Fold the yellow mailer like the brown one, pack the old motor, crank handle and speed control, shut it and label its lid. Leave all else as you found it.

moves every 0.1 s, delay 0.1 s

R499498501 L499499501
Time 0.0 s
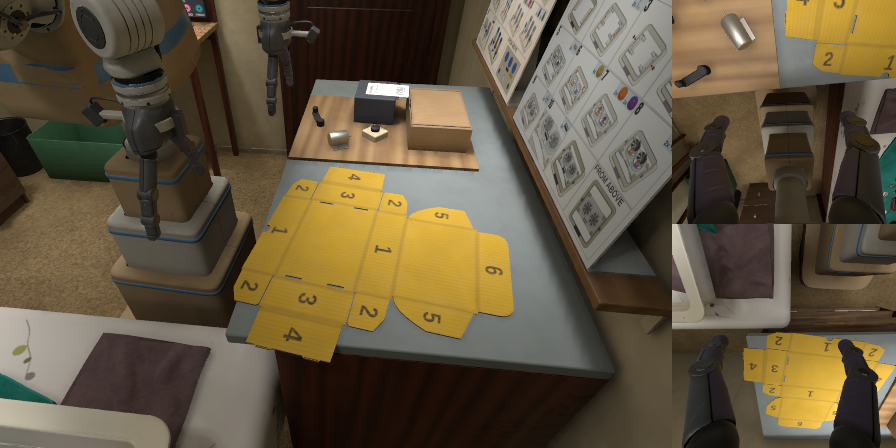C542 R442590362500600500515500599126t500426646i500574647e400489341 L470591453500600500485500401126t500575646i500426647e459501504

L499498501
Re498503501 Le498502500
Re496506502 Le497505501
Re494509503 Le497507501
Re493510503 Le496508501
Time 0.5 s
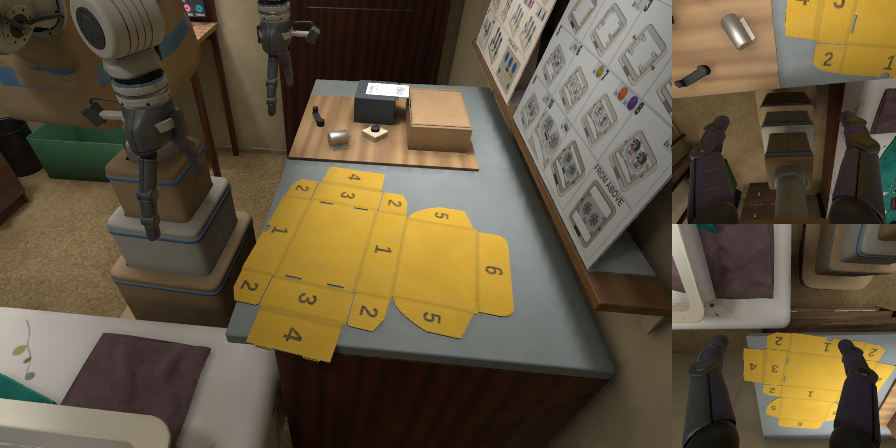C542 R442590362500600500515500599126t500426646i500574647e399490341 L470591453500600500485500401126t500575646i500426647e458502504

Re494510503 Le496508501
Re495509503 Le496507500
Re498506503 L499499502e497505499
R499499501
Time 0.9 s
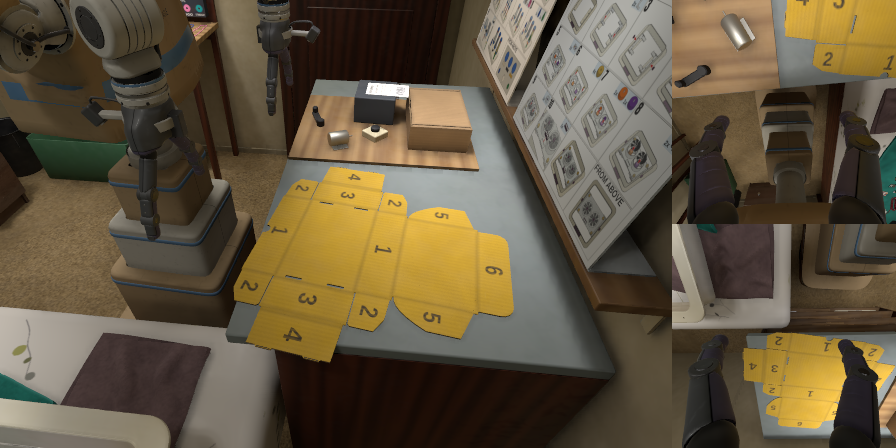C542 R442590362500600500515500599126t500426646i500574647e395494342 L470591453500600500485500401126t500575646i500426647e457505505

hold
L499499501
hold
hold
hold
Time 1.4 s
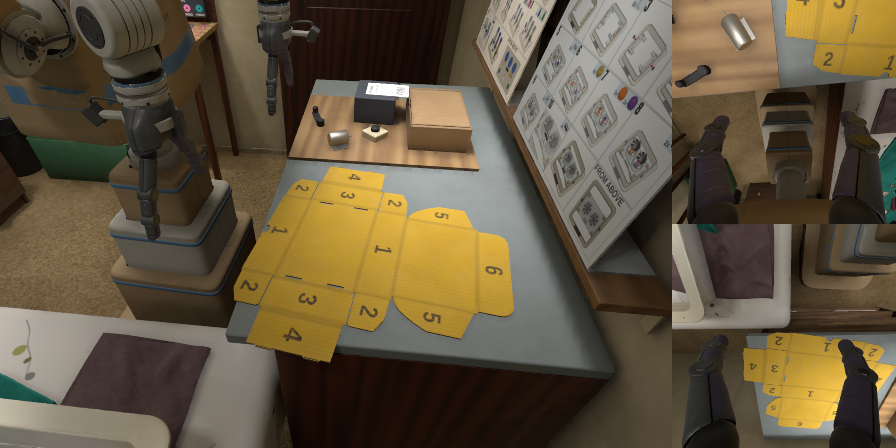C542 R442590362500600500515500599126t500426646i500574647e395495343 L470591453500600500485500401126t500575646i500426647e456505505

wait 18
B501500495
B503501484
B507501469
B510502456
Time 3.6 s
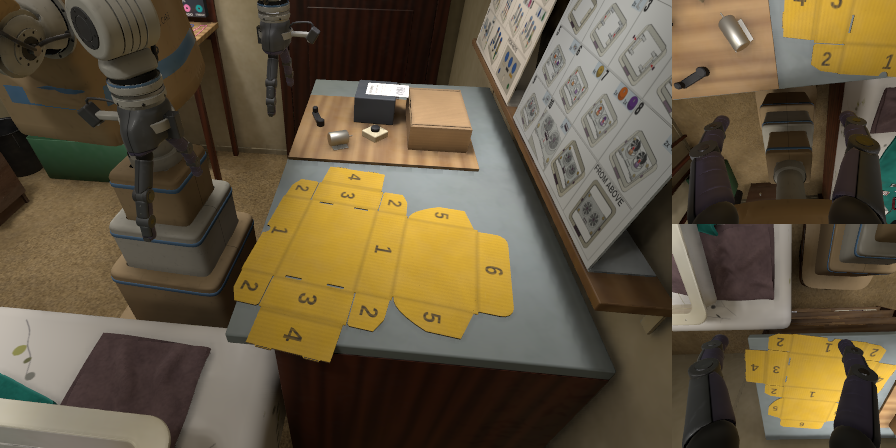C542 R440590361500600500517500599126t500426646i500574647e393495343 L470591451500600500483500401126t500575646i500426647e458505504

B512502444
B513502436
B515502429
B515502429
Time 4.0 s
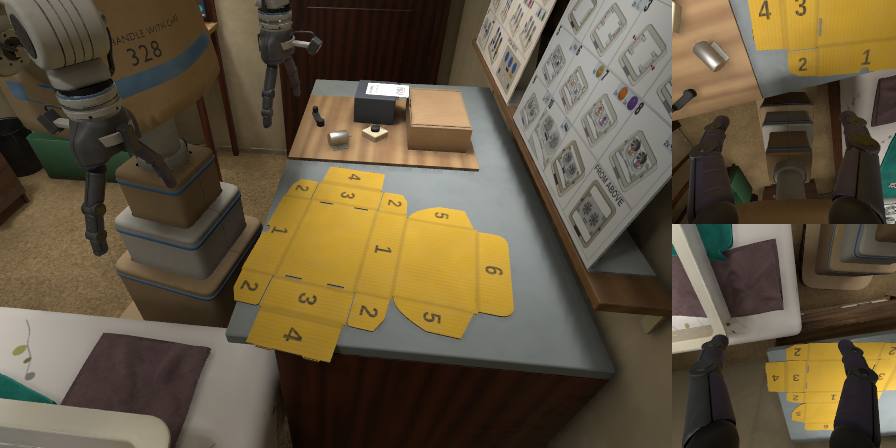C542 R428590353500600500533500594126t500426646i500574647e378495342 L472591438500600500467500406126t500575646i500426647e468505491

B515502428
B514503433
B513502440
B511502450
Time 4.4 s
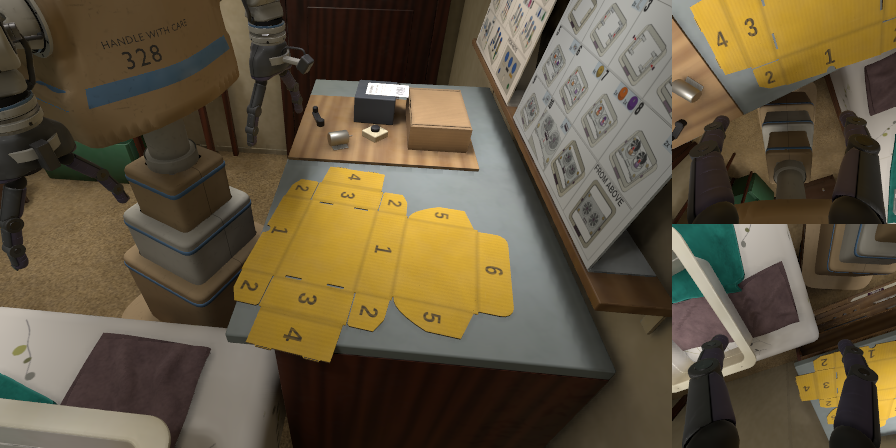C542 R410590346500600500552500585126t500426646i500574647e359495346 L471591419500600500448500415126t500575646i500426647e478505473

B508501463
B505501476
hold
hold
